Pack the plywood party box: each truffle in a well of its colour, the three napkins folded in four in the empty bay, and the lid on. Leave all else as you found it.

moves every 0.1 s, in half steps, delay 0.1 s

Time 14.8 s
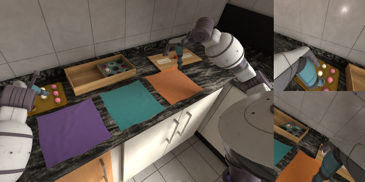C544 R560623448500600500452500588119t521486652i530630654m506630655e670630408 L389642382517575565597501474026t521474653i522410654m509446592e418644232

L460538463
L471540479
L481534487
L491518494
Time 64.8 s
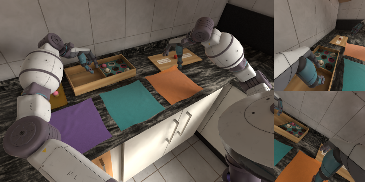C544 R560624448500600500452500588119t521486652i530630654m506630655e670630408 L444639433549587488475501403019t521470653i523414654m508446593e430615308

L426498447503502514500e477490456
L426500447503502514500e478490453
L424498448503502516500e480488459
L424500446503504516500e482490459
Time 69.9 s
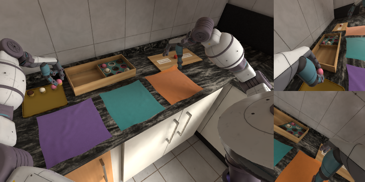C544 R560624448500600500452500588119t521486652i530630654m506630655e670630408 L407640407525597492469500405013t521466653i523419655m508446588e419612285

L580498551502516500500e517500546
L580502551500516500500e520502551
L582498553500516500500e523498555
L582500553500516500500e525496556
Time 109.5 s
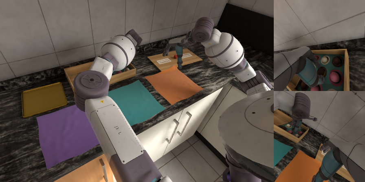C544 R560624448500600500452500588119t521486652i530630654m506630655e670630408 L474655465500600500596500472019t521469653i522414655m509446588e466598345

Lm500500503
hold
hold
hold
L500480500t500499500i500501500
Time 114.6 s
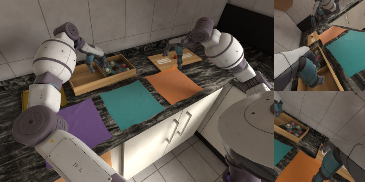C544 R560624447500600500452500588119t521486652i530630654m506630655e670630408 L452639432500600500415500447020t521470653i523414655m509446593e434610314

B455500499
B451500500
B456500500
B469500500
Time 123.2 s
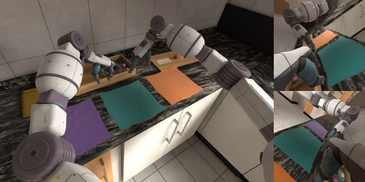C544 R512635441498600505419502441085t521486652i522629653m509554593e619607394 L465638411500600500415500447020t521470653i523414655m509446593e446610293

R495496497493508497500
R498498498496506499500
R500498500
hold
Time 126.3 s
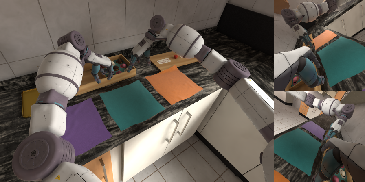C544 R511635440500600500416500446085t521486652i522629653m509554593e617607393 L465638411500600500415500447020t521470653i523414655m509446593e446610293

R498512498t500508501i500486501 L500510500
R498514498t500509501i500488500 L500512500
R500516498t500510500i500489500 L500514498
R500518498t500511500i500490500 L500514498
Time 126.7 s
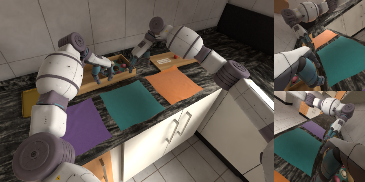C544 R511637440500600500416500446069t522494653i522614654m509554593e618608394 L465640411500600500415500447021t521471653i523413655m509446593e446611292

R498518498t500511500i500489500 L500514498
R498516498t500511500i500489500 L502514500
R498516498t500511500i500489500 L500512500
R498516498t500512500i500489500 L500512500
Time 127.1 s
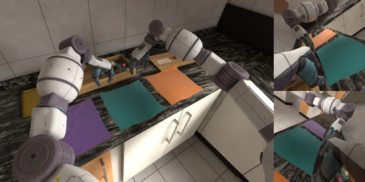C544 R510641439500600500416500446050t522507653i522600654m509554593e618610394 L465643410500600500415500447021t521471653i523413655m509446593e446613292

R498516498t500511500i501490500 L502512500
R498516498t500511500i500496500 L502514500
R498516498t500510500i500497500 L500512500
R498516498t500499500 L500512500
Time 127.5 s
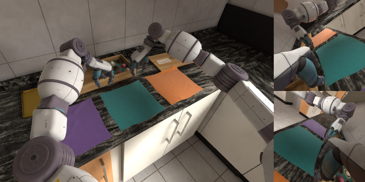C544 R510644439500600500416500446030t522521653i522589654m509554593e619612394 L465646410500600500415500447021t521471653i523413655m509446593e445614291

R500516498t500503499i501492499m500500498 L502514498
R500516498t500501500i500499500m499500500 L502514498
R497516496t500505500m500500501 L500514500
R497516496t500500501m500500501 L500512500
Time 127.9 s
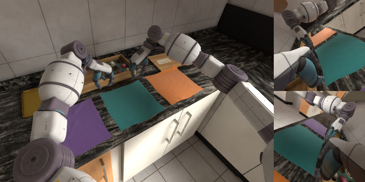C544 R510647438500600500416500446024t522525653i523584654m509554592e619614394 L465649410500600500415500447021t521471653i523413655m509446593e445616291

R498516498t500506499i501494499m500500499 L500514500
R498516500t500501500i500501500m499500500 L500512500e497498496
R498518498t500504500i500498500m499500500 L502514500
R500518498t499500501i499504501m500500501 L502512498
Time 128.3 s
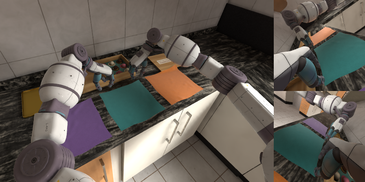C544 R509651438500600500416500446019t522529653i523583654m508554592e619616394 L465652410500600500415500447021t521471653i523413655m509446593e445617291

R498516498 L500514498
R498516498t500499500 L500512500
R498514498 L500512500
R500512498 L500510500
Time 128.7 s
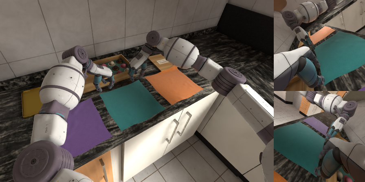C544 R509655438500600500416500446021t521529654i522587655m508554593e619618394 L465655410500600500415500447021t521471653i523413655m509446593e444618290

R500508498 L500508500
R500506500
L502502500
hold
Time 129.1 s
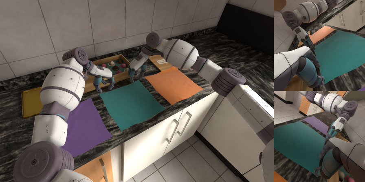C544 R509656437500600500416500446022t521529653i522587655m508554593e620619394 L465656410500600500415500447021t521471653i523413655m509446593e444619290

R500500498
hold
R500500500
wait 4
R500508500 L502508500
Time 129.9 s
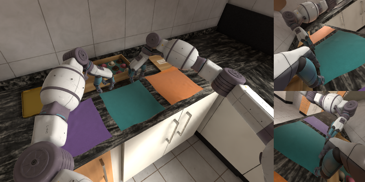C544 R509657437500600500416500446022t521529653i522587655m508554593e620619394 L465656410500600500415500447021t521471653i523413655m509446593e444619290

R498514500 L502516500
R498520502 L500520500
R498518502 L498518502
R500518502 L498516500
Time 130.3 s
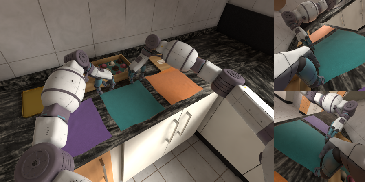C544 R508660438500600500416500446022t521529653i522587655m508554593e619620394 L466660410500600500415500447021t521471653i523413655m509446593e444621289

R500516500 L500516500
R500510500
L500506500
hold
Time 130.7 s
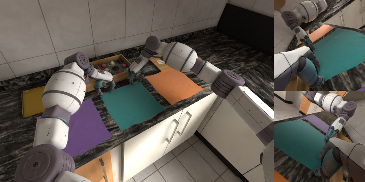C544 R508661438499600500416499446022t521528653i522587655m508554593e620621394 L466662410500600500415500447021t521471653i523413655m509446593e444622289

hold
hold
R500508502500502498500
hold
R500506502 L498506502
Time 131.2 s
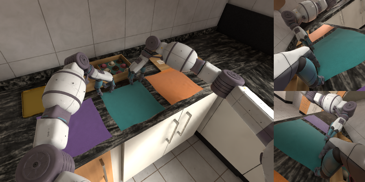C544 R508661438499600500415499447022t521529653i522587655m508554593e620621394 L466662410500600500415500447021t521471653i523413655m509446593e444622289

Rt500501500i500501500 L500508502
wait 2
R496506499t500502500i500499500 L500508502t500498500
Rt500505500i500495500 L503508504t500494500i500503500
R493506497 L505508505
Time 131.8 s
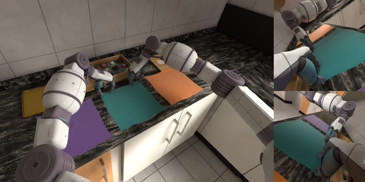C544 R508661438500600500415500447021t521529653i522587655m508554593e619621394 L466662410500600500415500447022t521472653i523413654m509446593e444623289

R493506497t500505500i501496500 L507508505i500503501
R494506499t500504500i501495500 L507508505500500500500t500494499i500504500
R494506499t500505500 L507508507t500494499i500504500
R493506497t500505500i500496500 L505508505t500495500i500504500
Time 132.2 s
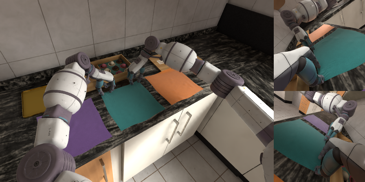C544 R507661437500600500415500447015t522533654i523582655m508554593e619621394 L467662410500600500415500447014t521467653i523418655m509446593e445623290

R495506497t500505500i500496500 L505508505
R493506497t500506499i500496500 L505508505t500497500i500503500
R493506497t500507499i500496500 L507508505t500495500i500503501
R494506499t500506499i500496500 L507508505t500494500i500503501
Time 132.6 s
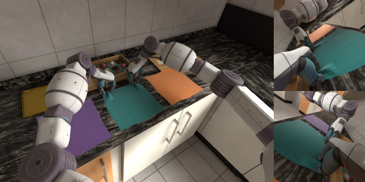C544 R506661436500600500415500447007t521537654i524577655m508554593e618621394 L468662411500600500415500447009t521464654i523423655m509446593e445623291

R496506499t500504500i500497501 L507508505t500494500i500504501
R496506499t500503500i500497500 L505508505t500495500i500505500
R496506499t500503500i500497500 L505508503t500494500i501505500e502498500
Rt500504500i501496500 Lt500494500i501505500e500494498
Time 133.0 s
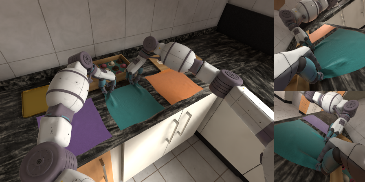C544 R505661435500600500415500447000t521543653i524571655m508554593e617621393 L469662412500600500415500447000t521457654i524429655m509446593e446623292

Rt500504500i500497501 Lt500494500i500505500
Rt500504500i500497500 Lt500493499i500505499
R500506502t500505500i501495500 L500508502t500493499
Rt500506500i501495499 Lt501491497i501509497m500500499
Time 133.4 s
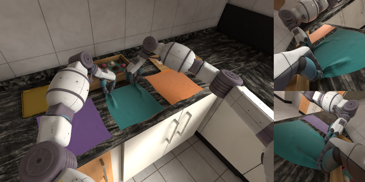C544 R504661435500600500415500447000t521546654i525567655m508554593e617621393 L469662412500600500415500447000t521453654i525433656m509446593e446622291

Rt500503500i500499500 Lt502484495i503516495m500501496
Rt500510497i501490497m500500498 Lt503479492i504522492
Rt502517494i503483494m500499496 Lm500500496
Rt502522492i504478492 Lt502478492m500500496
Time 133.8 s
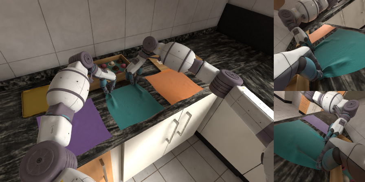C544 R504661435500600500415500447000t521547654i525568656m508554593e617621393 L469662412500600500415500447000t521453654i525434656m509446590e446622292

Rm500500496 Lm500500496
Rm500500496 Lm500500496
Rm500500496 Lm500500496
Rm500500496 Lm500500496
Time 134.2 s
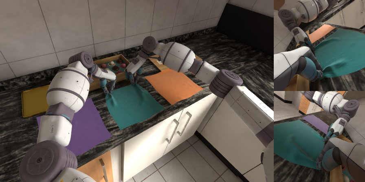C544 R504661435500600500415500447000t522547654i527566656m508554587e617621393 L469662412500600500415500447000t521453654i527434656m509446585e446622292

Rm500500496 Lm500500496
Rm501500496
Rm501500496 Lm500499498
Rm500501497 Lm500499498
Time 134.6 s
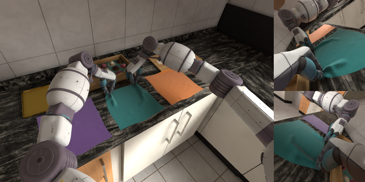C544 R504661435500600500415500447000t522547654i527566656m509554582e617621393 L469662412500600500415500447000t521453654i527434656m509446581e446622292

Lm500498498
Rm500502499
Rm500501499
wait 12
R500506502
R502500500 L500500500
R502490500 L502492498
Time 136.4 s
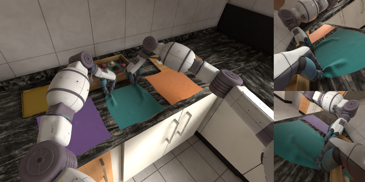C544 R504661435500600500415500447000t522547654i527566656m509556579e617621393 L469662412500600500415500447000t521453654i527434656m509444578e446622292

R505478497 L503480493
R508468490 L504468491
R511468484505500503500 L509464484505500503500
R514472479509500506500 L514468479509500506500i502521492
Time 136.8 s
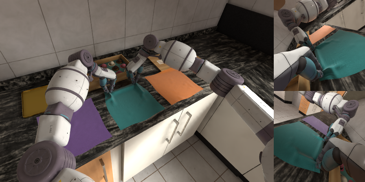C544 R505657434500600500415500447000t522547654i527566656m509556579e619619394 L470658411500600500415500447000t521453654i527434656m509444578e445620291

R517476474512498508500 L516474476511500506500
R517476474512498508500e556492505 L515476475511500506500
R515478475512500508500e554490504 L515478473512500508500
R516476476512500508500 L517476472512500508500
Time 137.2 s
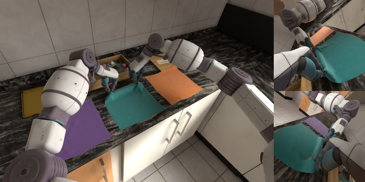C544 R508651429495600508416500446000t522547654i527566656m509556579e629618395 L473652407495600508415500447000t522453654i529434656m509444578e440619283

R517476474510500508500 L517476472511500506500
R517476474509500506500 L515478475511500506500e483490465
R516480478509500506500 L514480477509500506500e486490470
R513482481507500507500 L512482479509500504500e486490472
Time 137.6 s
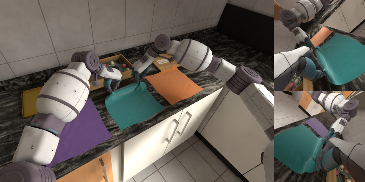C544 R511646424490598517415500447000t522547654i527566656m509556579e639616395 L476647401489598517416500446000t522453654i529434656m509444578e436617275

R510490488505500505500 L509490486507500503500
R507492493504500501500 L504492491505500503500
L501494496
hold
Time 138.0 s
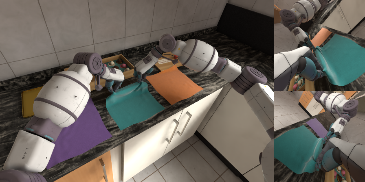C544 R513643421486597522415500447000t522547654i527566656m509556579e645616395 L478644398486597522416500446000t522453654i529434656m509444578e434615270

R500502500
hold
hold
hold
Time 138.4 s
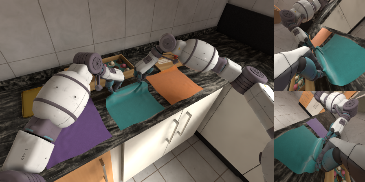C544 R513643421486597522415500447000t522547654i527566656m509556579e645616395 L478644398486597522416500446000t522453654i529434656m509444578e434615270

R505496493507500505500 L505496493505500503500
R509492486514500507500 L509492486512500508500
R516486476521500512500 L514486477521500514500
R520480469526500517500 L518482470526500517500
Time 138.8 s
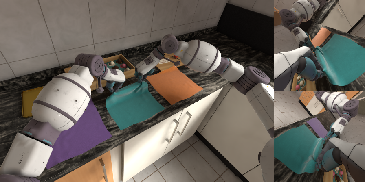C544 R514642420483594528415501447000t522547654i527566656m509556579e648616395 L479643397482594528416500446000t522453654i529434656m509444578e433615267

R522480465528500519500e571496490 L520480465528500519500
R522482467528500519500 L522480465528500519500
R522486469528498519500 L522486467528500517500
R522490469528498517500 L520490467528502517500
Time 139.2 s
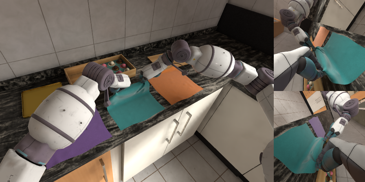C544 R518637413471583547415500447000t522548654i527566656m509556579e662615393 L483638390470583547416500446000t522453654i529434656m509444578e429615256

R520496467526500517500 L520496467528502517500e489504447
R520502465526500517500 L520502465526500517500
R524510465524500516500 L522512465524500516500
R524518465521500514500 L522520465521500514500
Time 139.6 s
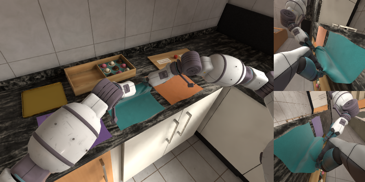C544 R522636407461568562415500447000t522548654i527567656m509556579e673618390 L487637384460568562416500446000t522453654i529434656m509444578e427616245

R522526467521500514500 L522526465521500512500
R522532465521498512500e543530481 L522530465521500512500
R524534465521500512500e539536480 L522532465521500514500
R522534465521500512500 L522534465519500515500
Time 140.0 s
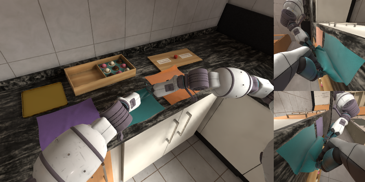C544 R527641400455553571415500447000t522548654i527567656m509556579e683624386 L492642377455553571416500446000t522453654i529434656m509444578e426623236

R520538467518500511500e533560479 L520538467516500511500
R519536472516500509500e526570476 L519538472514500509500
R518534476512500508500e521572473 L516536476512500508500
R514530479509500506500e515568475 L512530479512500508500
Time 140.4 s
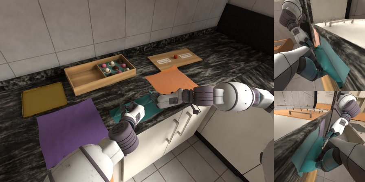C544 R531648393451540577415500447000t522548654i527567656m509556579e689636382 L496649370451541577416500446000t522453654i529434656m509444578e427631230

R511522484509500506500e512556477 L509522484509500506500
R506516489507500505500e509540484 L506516489505500505500
R503508495e504520491 L503508495502500502500
hold
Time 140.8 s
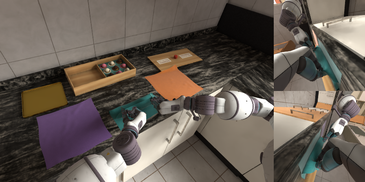C544 R533652390450534579416500446000t522548654i527567656m509556579e692648377 L498653367450534579416500447000t522453654i529434656m509444578e427636226

hold
hold
R502502502 L500500498
R505504503t501512495i500488495m500500503e503512493 L497502496t501487495i499512495m500501503
R507504503t499496499i497505499m500500507e502520491 L495504495t500504498i496495499m500502509
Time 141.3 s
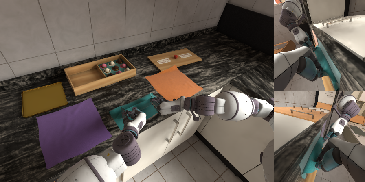C544 R533653390450534579416500446000t522548654i527567656m509556579e693649377 L498653367450534579416500446000t522453654i529434656m509444578e428636226

R506504501t500484499i496517499m500497511e502520491 L495504495t500515499i496482499m500501508
R506502501t500481500i497520499m500499511e502516491 L495504495t501518500i495479499m500502510
R504502501i498516499e502516491 L497502496t500515501i497484500m500500507
R504504501t500494500i499506500m500500503e502516491 L497502496t500506501i498494500
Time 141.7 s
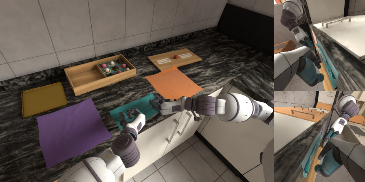C544 R534653391450535579416500446015t521533653i523583655m509554591e694652375 L497654366450534579416500446015t522467653i523416655m509447589e427636224

R504504501m500500501e503514493 L497504496t500501500
R506502501i500499500e502516491 L497504496i500501500
R506504501e502518491 L497504495
R504504501i500499500e502518491 L495502495
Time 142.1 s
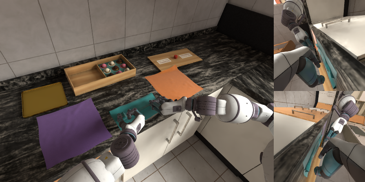C544 R536654391450535579415500447019t521530653i522586655m509554592e694656373 L496655365450534579416500446019t522469653i522414655m509446592e428636222

R504504501e502516491 L495502497
Re501510494 L498502498
hold
hold
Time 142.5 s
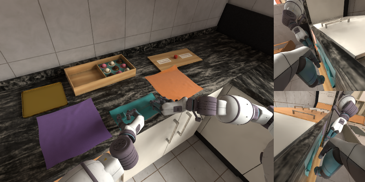C544 R536654391450535579416500447019t521530653i522586655m509554592e695659371 L496655364450534579416500446018t522469653i523414655m509446592e427636221

hold
R498498502495500497500 L498498502495500497500
R497496505488500492500 L497496505488500492500
R496494509481500487500 L496494509479500488500
R494494509476500484500 L494494511475500485500
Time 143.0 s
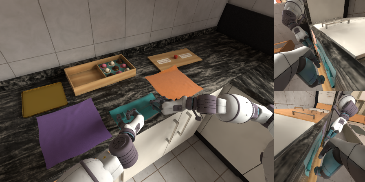C544 R536654391451539578415500447019t521530653i522586655m509554592e694657373 L495655365451538578416500446018t522469653i523414655m509446592e427634222

R492492512472500483500e469460531 L495492513474500483500
R492492512472500481500e467460531 L495492513472500481500
R492492512472500481500e467464529 L495492513472500481500
R492494512472500483500 L495494513472500483500
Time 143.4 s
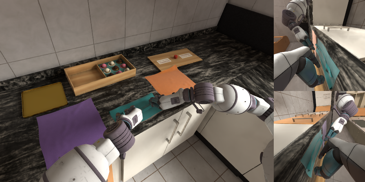C544 R535654393457558569415500447019t521530653i522586655m509554592e688650379 L494654367456558569416500446018t522469653i523414655m509446592e426627228

R492494512472500483500 L495494513472500483500e498468531
R492494512472500481500 L493494514472500481500
R490494512472500481500 L493492514472500481500
R490494512472500483500 L495496513474500483500
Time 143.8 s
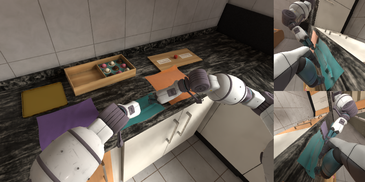C544 R534653395465576555416500446019t521530653i522586655m509554592e680644384 L493654369465576555416500446018t522469653i523414655m509446592e426621234

R492494512477500486500 L495496513476500484500
R494496509481500487500 L496496511479500486500
R495496507485500489500 L498496509484500491500
R497498505488502492500 L497498507491500494500
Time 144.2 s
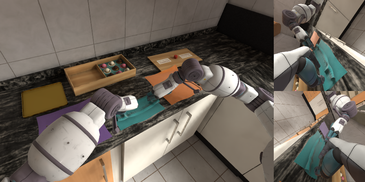C544 R532653397474588540416500446019t521530653i522586655m509554592e672642387 L493653371475588540416500447018t522469653i523414655m509446592e427619241

L498498502495500497500
hold
hold
hold
